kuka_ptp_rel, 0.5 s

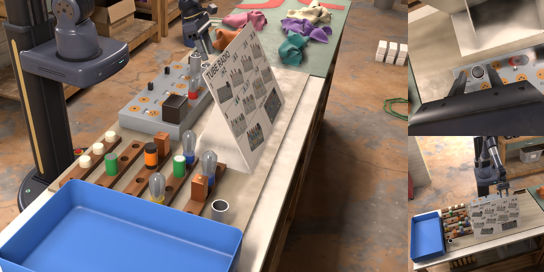R joints -12 27 102 -5 27 10, 524 94 167, 40 5 -91, 11 -99 -1, 48. Torso joints 513. Base. Camera 1097 -1101 750, -36 74 -57, 89 46 4

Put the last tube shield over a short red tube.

PTP_REL {A1 -0.06, A2 -0.32, A3 -0.18, A4 0.04, A5 0.50, A6 0.00}
SET_base({forward 0.1, left -0.7, turn_left -0.01})
